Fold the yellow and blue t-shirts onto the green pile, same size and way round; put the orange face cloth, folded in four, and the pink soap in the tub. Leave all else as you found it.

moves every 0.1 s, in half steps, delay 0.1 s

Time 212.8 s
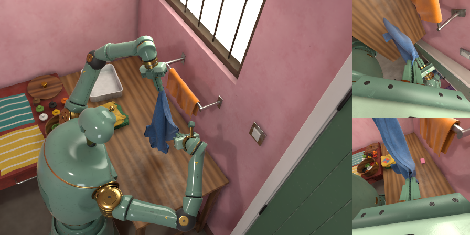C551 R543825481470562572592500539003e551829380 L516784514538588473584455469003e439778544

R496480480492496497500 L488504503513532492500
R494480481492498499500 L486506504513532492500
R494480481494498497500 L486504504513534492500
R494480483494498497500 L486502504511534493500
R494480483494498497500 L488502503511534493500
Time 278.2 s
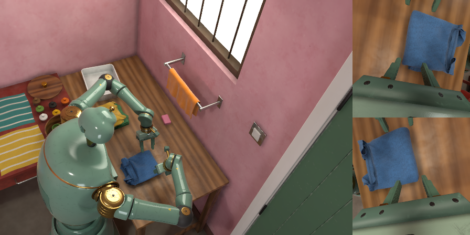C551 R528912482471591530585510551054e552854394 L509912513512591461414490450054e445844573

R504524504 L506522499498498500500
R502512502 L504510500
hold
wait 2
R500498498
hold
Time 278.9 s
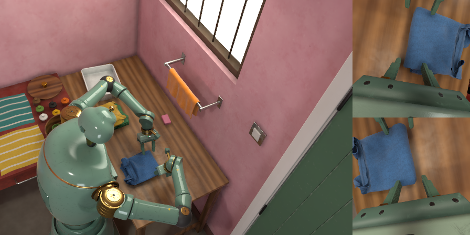C551 R529915482471591530585510551054e552855394 L510915513513591460414490449054e445845572

R500498498
R500498498
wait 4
R498508500 L500508496
R496516502 L499516494
R494520505 L501520494
R494516505 L501516494
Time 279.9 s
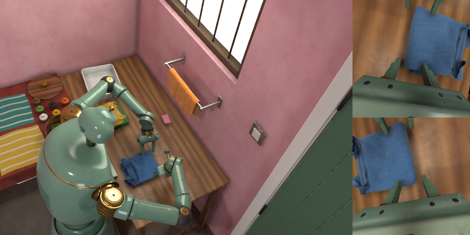C551 R529917482471591530586510551054e551857395 L511917513513591460414490449054e446847571

R494510503 L499510494
R496506502 L500506496
R498504502 L500504498
R498506500 L500504498
R498504500
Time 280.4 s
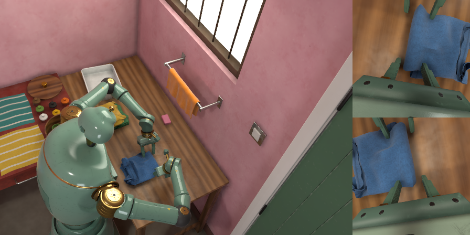C551 R528920483471591530585510551054e551858396 L511919512512591460414489449054e447848571

R496504502 L500502498
R498504502 L500502498
R498506500 L500504498
R498504500
R496506500
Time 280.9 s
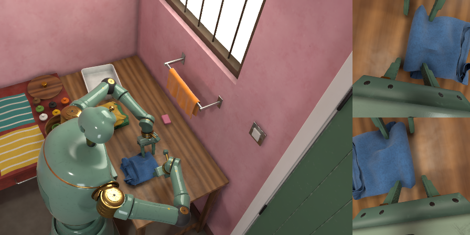C551 R528921483471591530586510551054e551859396 L511920511512591460414489449054e447848571

R496506500500500502500 L500502500
R498504500 L500504498
hold
hold
L500502500
hold
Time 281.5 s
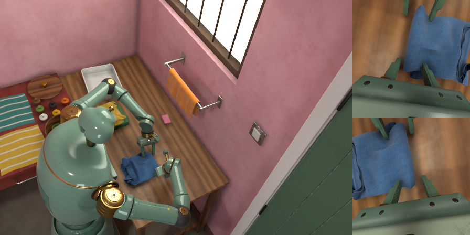C551 R528921483471591530586510551054e551859396 L511920511512591460414489449054e447848571

R496504500500500500460 L500502500500500498460
R492504499500500500460 L496502496500500498460
R487504495500500502460 L489502495500500500460
R487500491500500502490 L487502493502500500492
R485500492500500500493 L485504492
R485502492500500500494 L485504492500500500495
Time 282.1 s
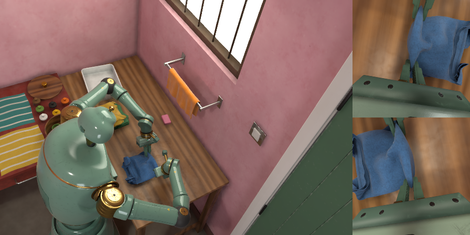C551 R525921482471591531586510551008e551859395 L509920510513591460414490449010e446848571

R487502493 L485504492500500502495
R489502495 L487504493
R494502497
R496504498 L494504497
hold
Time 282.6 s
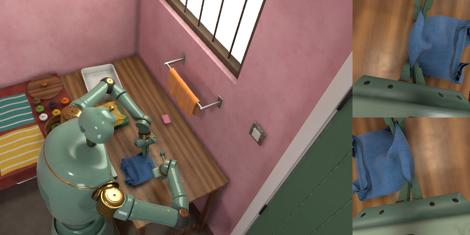C551 R523921481471590531586510551007e550860394 L507920509513591460414490449009e445848572

hold
hold
R498504498
L498506498
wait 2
R496490496 L494492497
R491472495498498498500 L488476497500500500500
R487448495 L483454496502500498500
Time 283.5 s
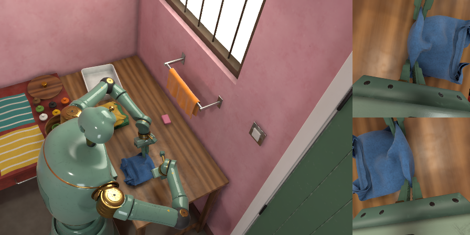C551 R522920481471591531586510551007e551859394 L506918508513591460414490449009e445847572

R485430494500500498500 L481438496
R485424492500502498500 L481430494502502498500
R483424492500502496500 L483428496502502498500
R483424494502502496500 L486428498502504498500
R483426496504502496500 L486426500504504496500
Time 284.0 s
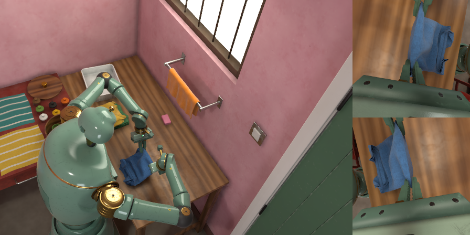C551 R518902479474591531586508550007e553849393 L502902507515591462414493450009e440838575

R483426496504504496500 L486426498504506496500
R483426496501504494500 L488426497504506496500
R484424498501504494500 L490426499504504496500
R484424498504504496500 L490426501504504496500
R486426500504504496500 L492424503504506496500
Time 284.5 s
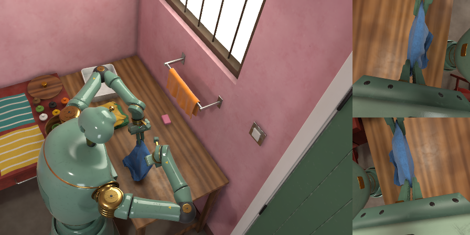C551 R514882479480592534588502547007e554838394 L499882507518592464412498453009e436828575

R492426501504506496500 L496424502504506498500e492458497
R494424505504506498500 L501426506506506497500e495452492
R497424506506504497500 L503426508506506497500
R497424506506504497500 L503424510506506499500
R497424506504506498500 L505424509506504499500
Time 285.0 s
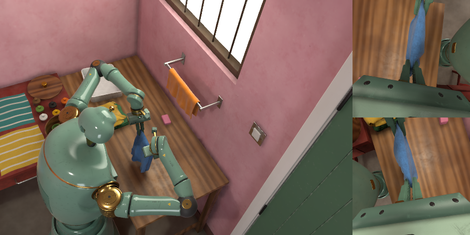C551 R513862480484591539590497543007e553827396 L499862509519592467409503458008e435817573

R499424508504506498500 L507424509506504497500
R499426508506506497500 L505426508506506497500
R498440504 L503440506506506497500
R498456504504504500500 L502456504
R500476502 L502478504502502500500
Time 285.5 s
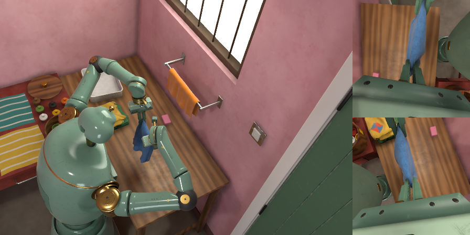C551 R512844481488590543592494539007e551818398 L500844511519594470408507462008e435808570

L500492502
L500500500502500500500
hold
hold
hold
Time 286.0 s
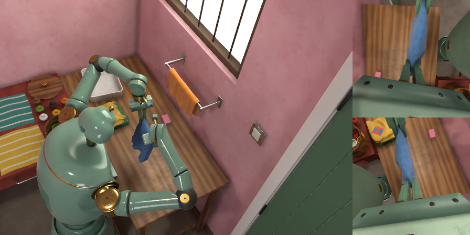C551 R512842482488589544592494538007e551817398 L500842511519594471408507462008e435807570

R498498500
hold
hold
hold
hold
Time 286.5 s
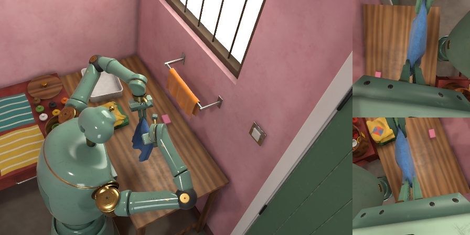C551 R512842482488589544592494538007e551817398 L500842511519594471408507462008e435807570

hold
B500500507
B500500521
B500500536
B500500549
